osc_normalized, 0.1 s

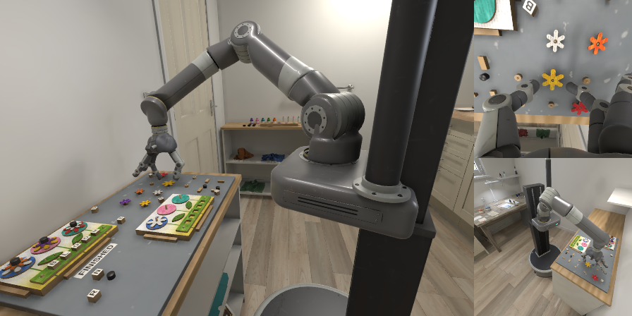R 656 66 64, 0 0 -100, 94 34 0, 50, tips 0 -38 176, 30 123 158, 0 36 178, -30 125 157. Base. Camera -38 593 401, 52 -79 -32, -84 -54 -5

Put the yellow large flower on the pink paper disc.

[0.000, 0.003, -0.035, -0.007, -0.001, 0.000, 0.34, 0.000, 0.000, 0.000, 0.000, 0.000, 0.000, 0.000, 0.000, 0.000, 0.000, 0.000, 0.000, 0.000, 0.000, 0.000]
